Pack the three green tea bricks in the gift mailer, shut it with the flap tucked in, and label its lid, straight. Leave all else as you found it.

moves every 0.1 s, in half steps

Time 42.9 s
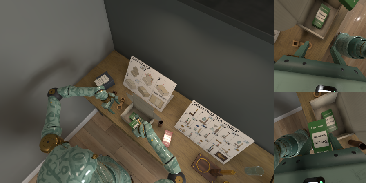C563 R493782326472591530573500568057e546737248 L452781361536592485463500407073e360732364

B494500551
B496500538
B497500523
hold
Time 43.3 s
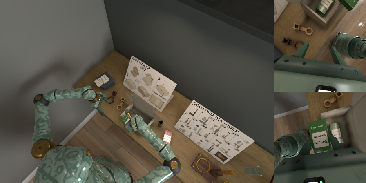C563 R480782333469591527565500576057e542737262 L436782363538592490475500403073e344732355

hold
hold
hold
hold
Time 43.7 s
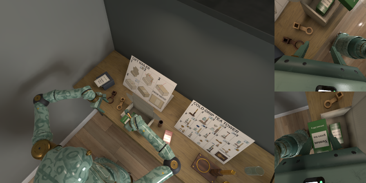C563 R480782333469591527565500576057e542737262 L435782363538592490475500403073e344732355

hold
R511510511
R521520526
R526526531
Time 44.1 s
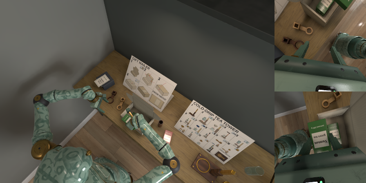C563 R483785336469591526565500576057e542738263 L436782363538592490475500403073e344732355

R527526532
R527524532
R526526531
R526526531500500500500
